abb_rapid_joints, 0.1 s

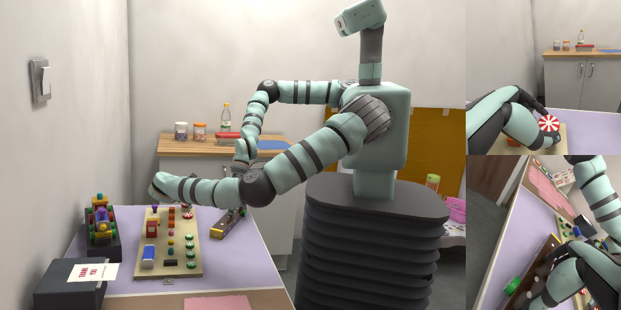R joints 98 20 -111 93 77 -19 28, 391 112 38, 0 0 -100, 12 99 0, 57, tips 13 -10 103, 13 82 106, 6 36 62. L joints 50 35 -39 56 129 -70 -6, 556 130 37, -39 -57 -73, -80 60 -5, 17, tips 12 -18 104, 13 -59 106, 6 -37 57. Torso joints 261. Base. Camera 145 1145 517, 24 -93 -27, -96 -26 5
T_ROB_R: MoveAbsJ [97.7,20.2,-110.6,92.7,77.4,-18.6,28.4], vmax, fine, tool0;
T_ROB_R: g_MoveTo 56.9;
T_ROB_R: Set_thumb [12.6,-10.2,103.3];
T_ROB_R: Set_index [13.2,82.4,105.8];
T_ROB_R: Set_middle [5.6,36.2,62.1];
T_ROB_L: MoveAbsJ [49.7,35.3,-39.1,55.7,129.4,-70.0,-5.8], vmax, fine, tool0;
T_ROB_L: g_MoveTo 17.4;
T_ROB_L: Set_thumb [12.5,-17.9,104.4];
T_ROB_L: Set_index [13.0,-59.0,105.8];
T_ROB_L: Set_middle [5.7,-36.9,56.9];
Set_torso [260.6];
Set_base [0.0,0.0,0.0];

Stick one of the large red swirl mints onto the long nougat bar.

T_ROB_R: MoveAbsJ [98.2,19.2,-111.5,91.9,79.0,-19.3,28.1], vmax, fine, tool0;
T_ROB_R: g_MoveTo 53.6;
T_ROB_R: Set_thumb [12.6,-10.2,103.7];
T_ROB_R: Set_index [13.1,76.2,106.9];
T_ROB_R: Set_middle [5.6,37.0,61.4];
T_ROB_L: MoveAbsJ [48.0,40.8,-40.6,65.6,126.9,-67.1,-8.3], vmax, fine, tool0;
T_ROB_L: g_MoveTo 2.6;
T_ROB_L: Set_thumb [12.7,-23.1,103.6];
T_ROB_L: Set_index [13.5,-54.4,105.1];
T_ROB_L: Set_middle [5.7,-36.9,56.8];
Set_torso [259.6];
Set_base [0.1,0.0,0.0];
